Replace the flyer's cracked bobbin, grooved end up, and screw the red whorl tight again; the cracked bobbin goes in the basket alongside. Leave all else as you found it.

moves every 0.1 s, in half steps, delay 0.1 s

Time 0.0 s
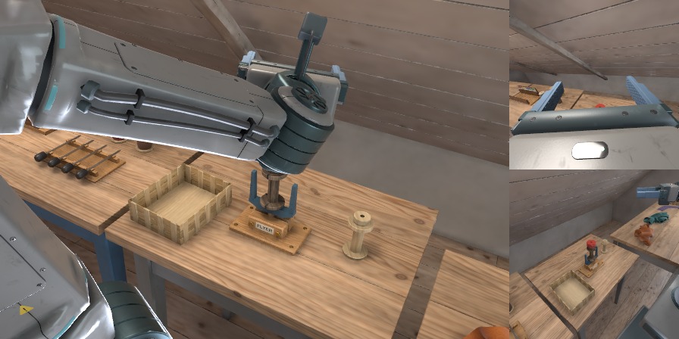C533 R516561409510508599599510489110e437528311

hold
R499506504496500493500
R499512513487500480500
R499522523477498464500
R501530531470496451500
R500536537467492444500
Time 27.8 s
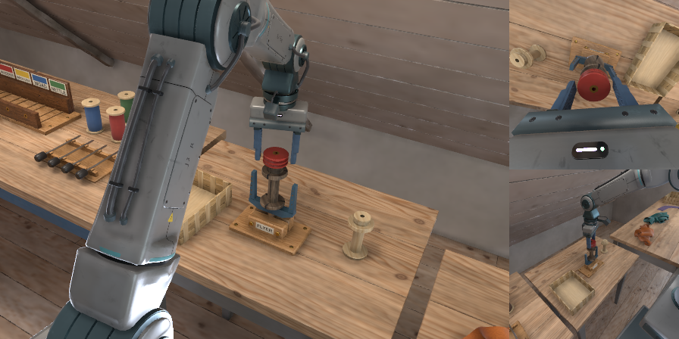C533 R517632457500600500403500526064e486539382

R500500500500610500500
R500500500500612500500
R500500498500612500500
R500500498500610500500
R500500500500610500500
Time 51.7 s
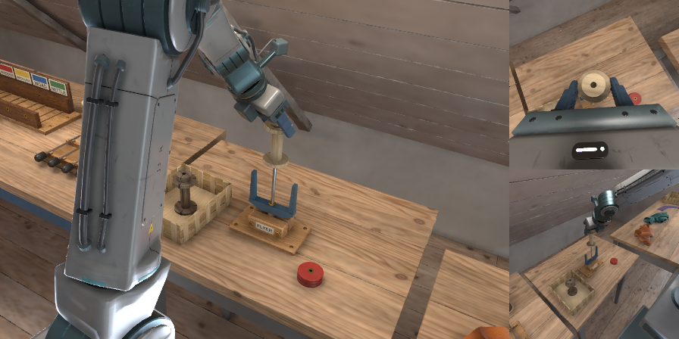C533 R518614457547580538563500422055e476526358

R500506498
hold
hold
hold
R500520500
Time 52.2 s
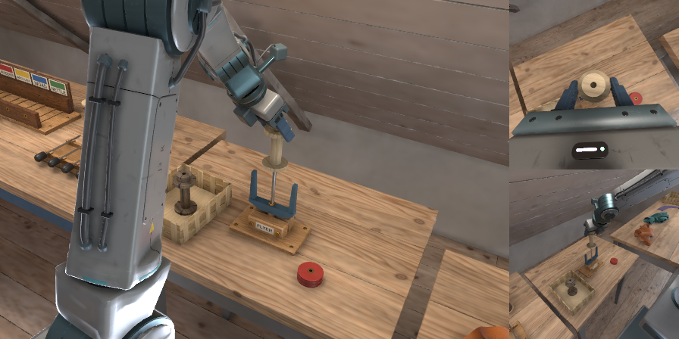C533 R518615457547580538563500422055e476527359

R500542500
R500560502
R500566500
R500568500
R498566500
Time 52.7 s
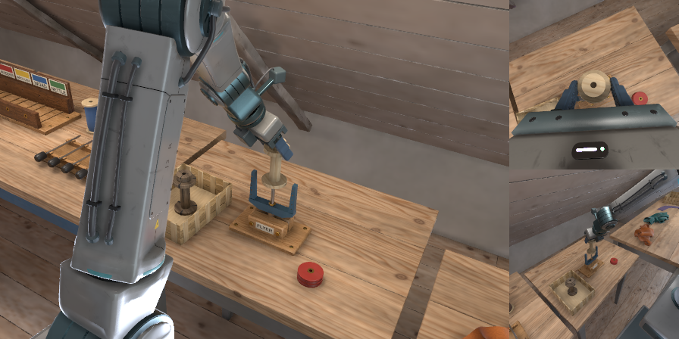C533 R518628457547580538563500422055e478529364

R500554500
R500540498
R500528498
R500522498
R500512500
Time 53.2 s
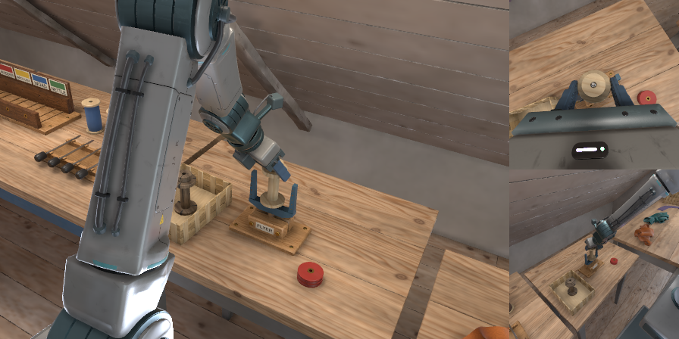C533 R518640457547580538563500422055e480532372

hold
hold
R500504500
R500508500
hold
hold
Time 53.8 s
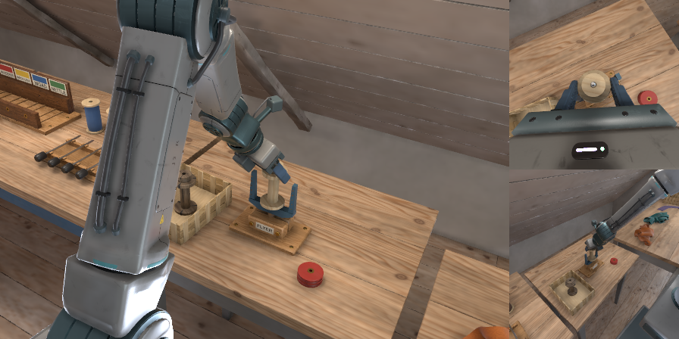C533 R518641457547579538563500422055e480533373

R500508500498500500519
hold
hold
hold
R500494498
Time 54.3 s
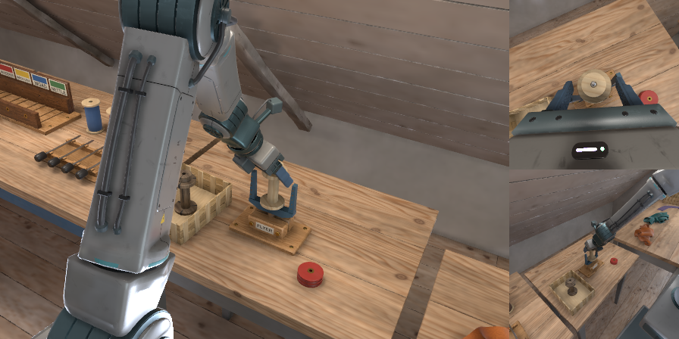C533 R518642457547580537563500422074e480533374

R500478500
R501458498
R503440495499500502500
R507436488497500505500
R515454474492498510500
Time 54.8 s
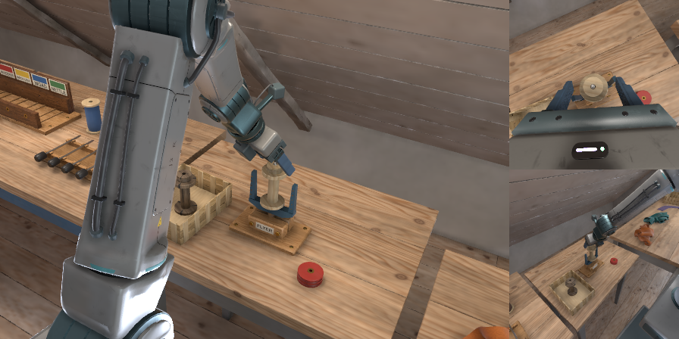C533 R518632457546581537563500422074e479531368

R523478456485498516500
R530494444481498523500
R534498433479498525500
R535504428478496528500
R535512428476496528500
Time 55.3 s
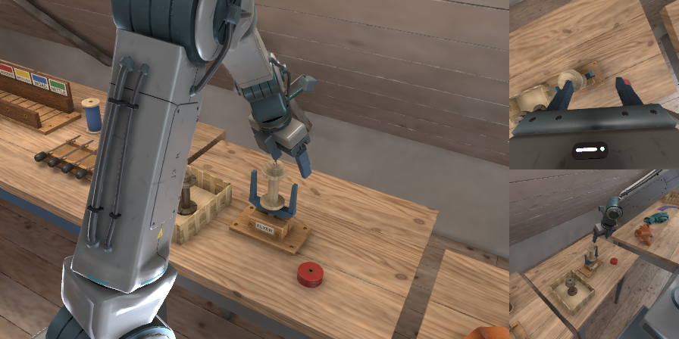C533 R525628443531592525564500423074e483528358

R530536436477496526500
R526564443481496523500
R522584454486498518500
R518594463487498513500
R514600470490498511500
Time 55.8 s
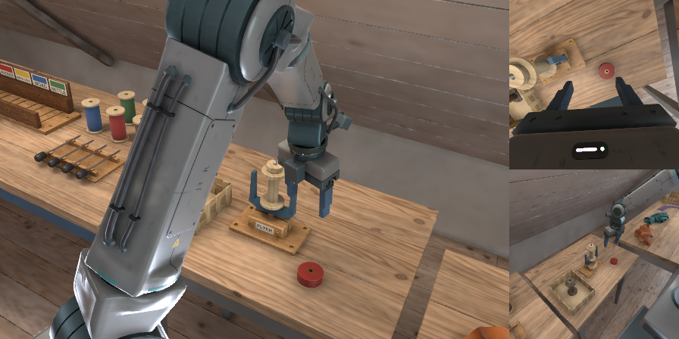C533 R532642428510599509566501425074e495531357

R513600475492498508500
R513598475492500508500
R511592477492500508500
R510574481494500508500
R507552486
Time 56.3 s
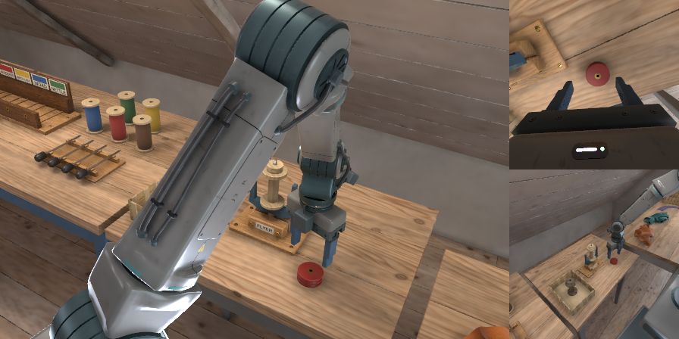C533 R535668421501600501567500426074e511542366

R502526491499500502500
R499508496
hold
hold
R500516500
R500532500
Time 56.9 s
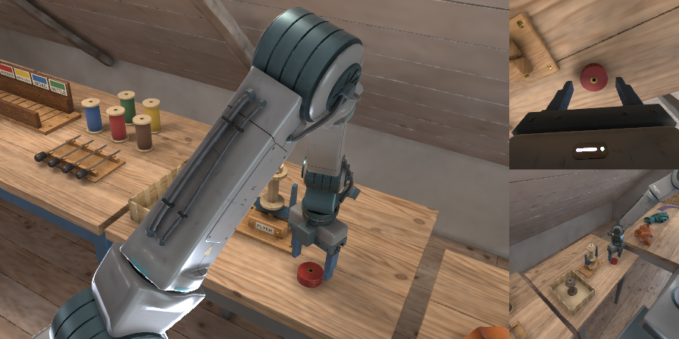C533 R536673420500600500567500426074e515546368

R500540500
R500534500
R500520500
hold
R500500500
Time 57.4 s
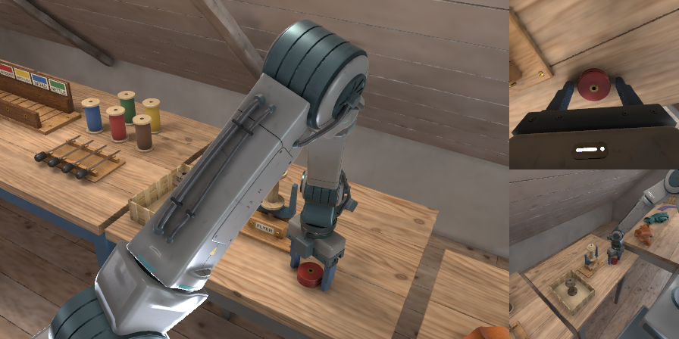C533 R536681420500600500567500426074e518550372

hold
R500500500500500500460
R500500500500500500460
R500500500500500500460
R500500500500500500490
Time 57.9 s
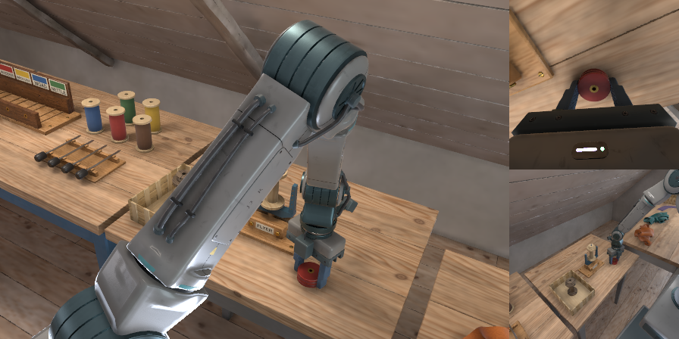C533 R536681420500600500567500426052e518550372

R500496500500500500490
R500478500500500500490
R499454502500498500500
R496426509500494500500
R491410516500488500500
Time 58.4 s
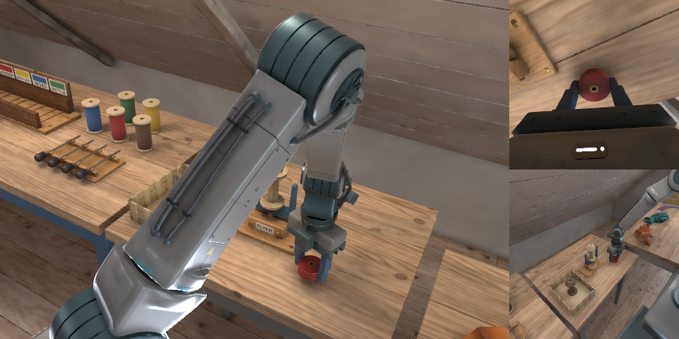C533 R536674420500600500568500426052e516548370

R487400522500486500500
R485396526500484500500
R486396528498482500500
R484398530498482500500
R480402539500480500500
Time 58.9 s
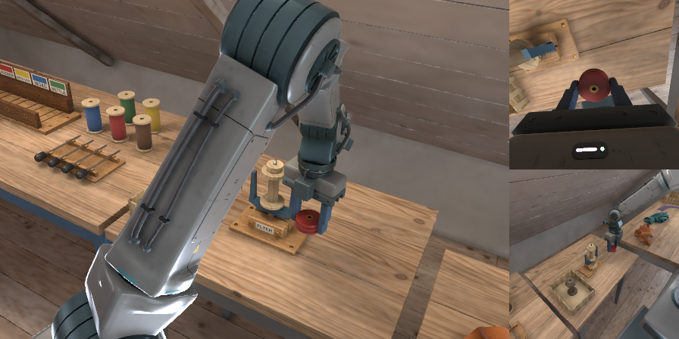C533 R532647427500600500578500437052e507538361

R474408549500476500500
R465426563500472500500
R460446577500470500500
R454470587500470500500
R454490587500472500500
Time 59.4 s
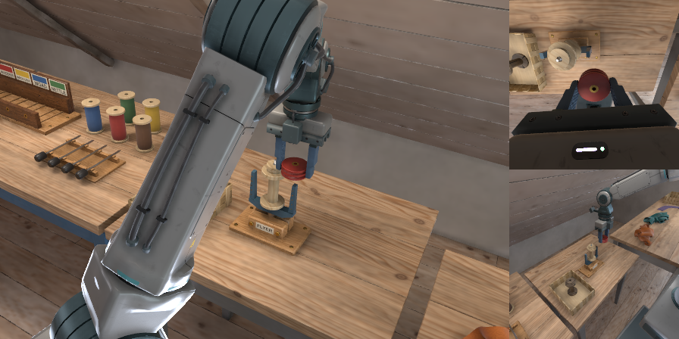C533 R524628443500600500590500457052e502536362

R461506573500482500500
R473512551500492500500
R487508525
hold
R500500500
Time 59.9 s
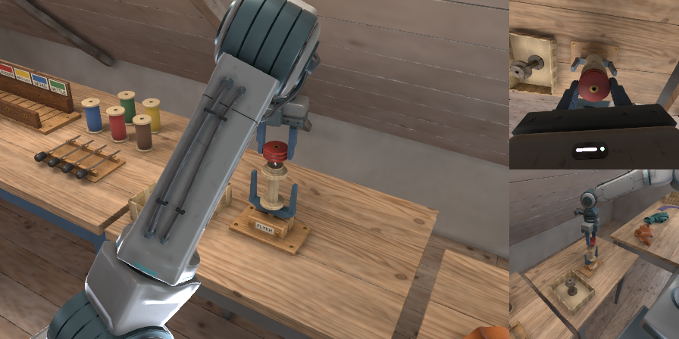C533 R516629457500600499595500468052e504542374

hold
hold
R500504498
R500508498
R502510500
R500512500
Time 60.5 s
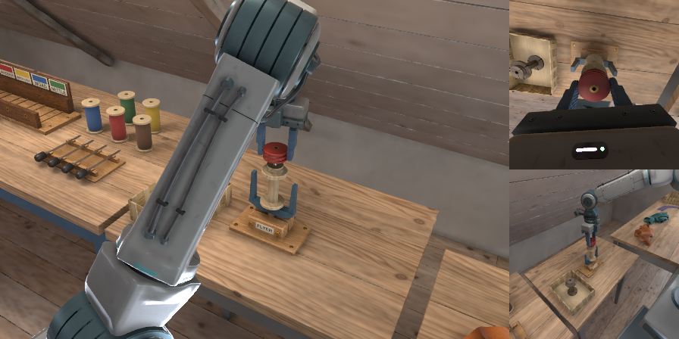C533 R516630456500600500595500468052e505542374

R500512500
R500512500
hold
hold
R500504500500544500500
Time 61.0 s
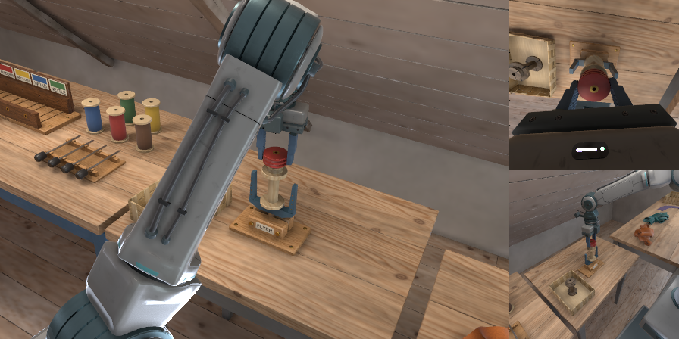C533 R517632456500600500595500468052e505543375

R500504500502590500500
R500504500500612500500
R500504500500614500500
R500502500500612500500
R500502500500612500500
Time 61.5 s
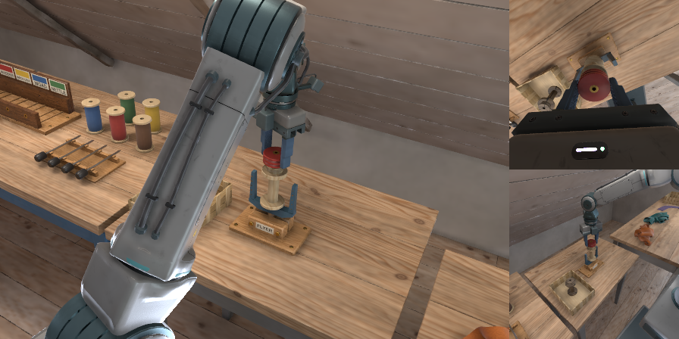C533 R516632457500600500550500414052e500541377

R500502500500612500500
R500502500500612500500
R500502500502612500500
R500502500502614500500
R500502498500614500500
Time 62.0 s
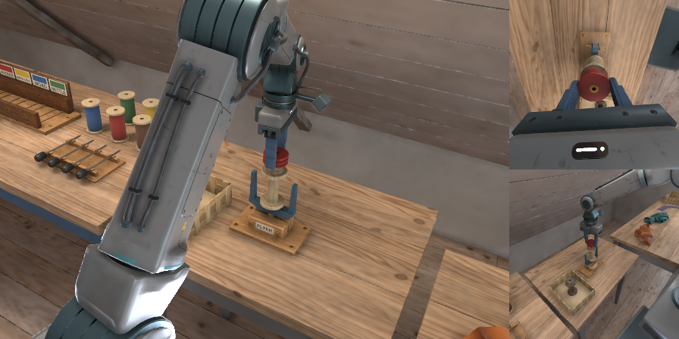C533 R516632457500600500453500412052e493540379

R500502498500612500500
R500502498500610500500
R500502498502612500500
R500502498502612500500
R500502498500612500500
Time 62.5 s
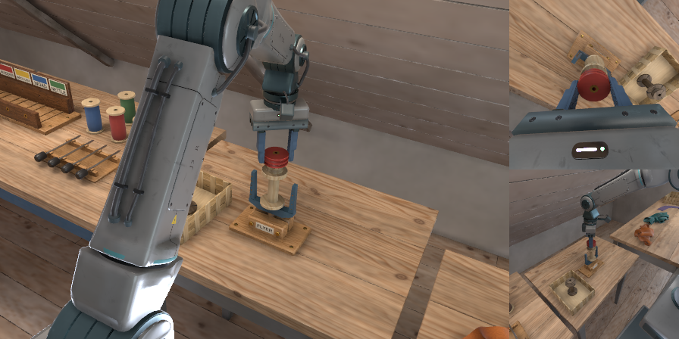C533 R517632457500600500400500494052e487539381

R500502498500612500500
R500502498500612500500
R500502498500612500500
R498502499500612500500
R498502499500612500500
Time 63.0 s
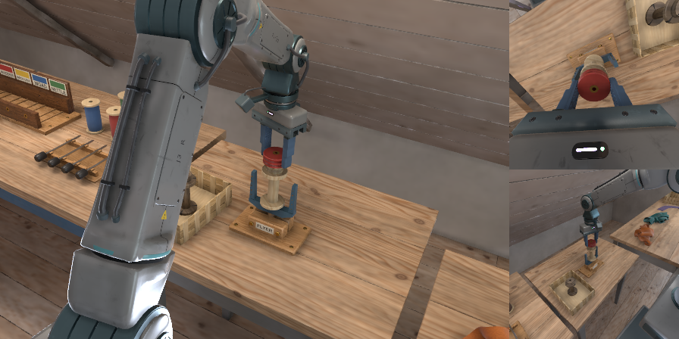C533 R517632457500600500442500582052e481539384

R498502499500612500500
R498502499500612502500
R498502499500610502500
R498502500500610500500
R498502500500612500500
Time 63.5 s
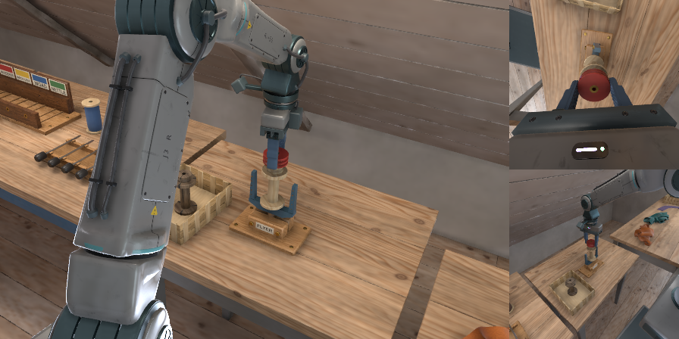C533 R517632457500600500539500592051e476540386

R498502500500612500500e469508515
R500502500500612500500
R500502500500612500500
R500502500500612500500
R500502500500612500500
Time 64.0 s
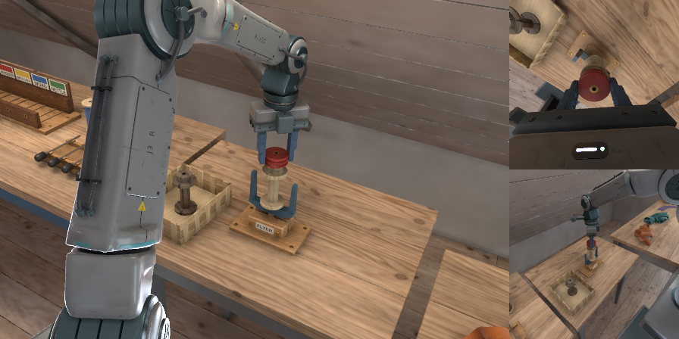C533 R517632457500600500599500515051e468542390

R500502500500604498500
R500500500500566498500
R500500500500526500500
hold
hold
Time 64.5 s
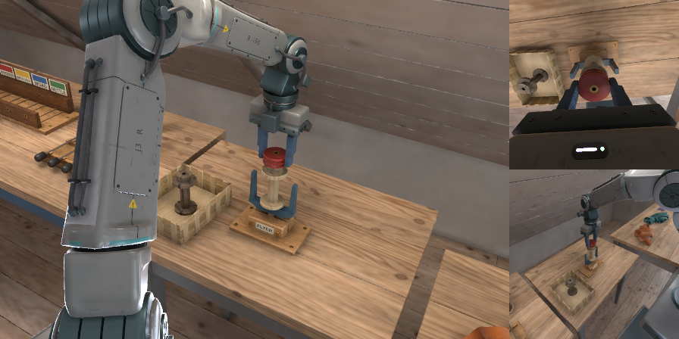C533 R517632457500600500585500447051e464544393

R500500500500496500512
R500500500500486500500
R500500500500450500500
R500500500500412500500
R500500500500392500500
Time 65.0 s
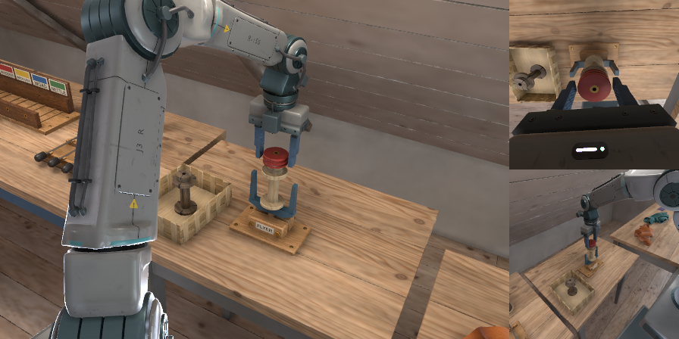C533 R516632457500600500592500461063e465543392

R500500500500388500500
R500500500500390500500
R502498500500390500500
R500498500500388500500
R500500500500388500500
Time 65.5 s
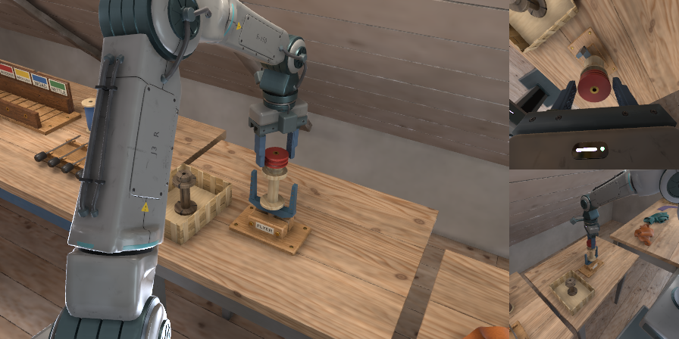C533 R516632457500600500583500556063e471541389

R500500500500390500500
R501500498500390500500
R500500498498390500500
R500500500498390500500
R500500502500388502500
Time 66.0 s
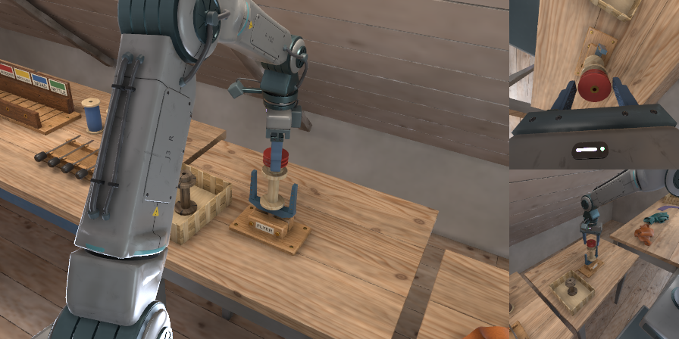C533 R517632457500600500496500600063e478539385

R500500500500388502500
R500500498500390500500
R500500500500390500500
R500498500500388500500
R502498500500388500500
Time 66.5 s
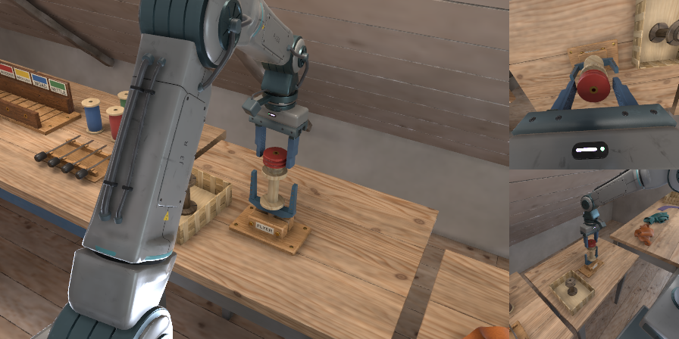C533 R516632457500600500413500550063e484539382

R500500500500390498500
R500500500500390498500
R498500500498390500500
R500500498498390500500
R500500500500388500500
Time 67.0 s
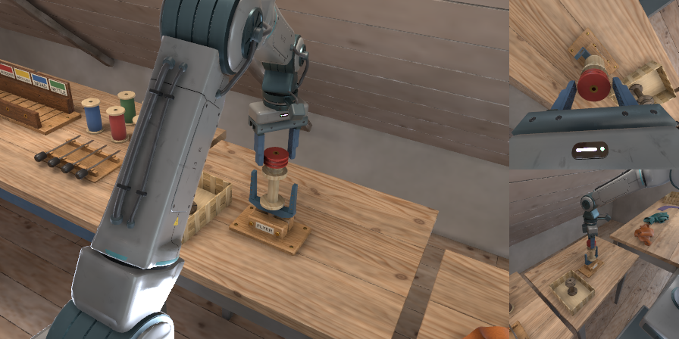C533 R516632457500600500412500453063e490539380

R500500500500388500500
R500500500500390500500
R500500500500390500500
R500500500500388500500
R500500500500388500500
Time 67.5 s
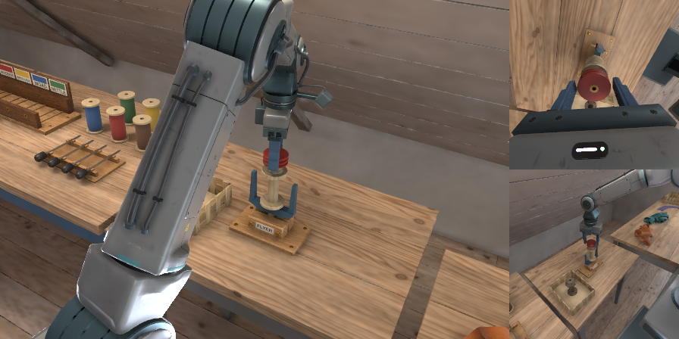C533 R516632457500600500493500400063e496540378

R502500500500390500500
R502500500500390500500
R500500500500390500500e521506493
R500500500500396500500
R498500500500434500500
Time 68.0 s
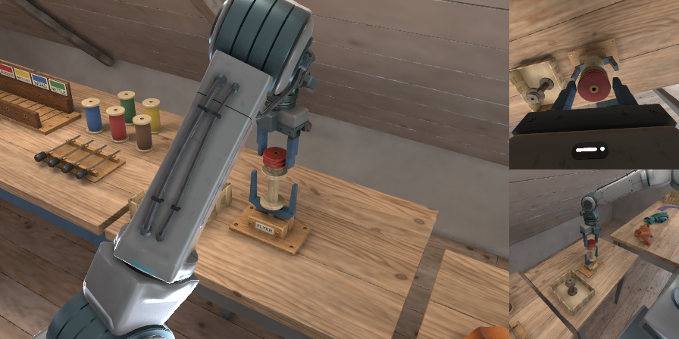C533 R517632457500600500581500442063e503542375

R500500500500474500500
hold
hold
R502500500500504500460
R500500500500514500460
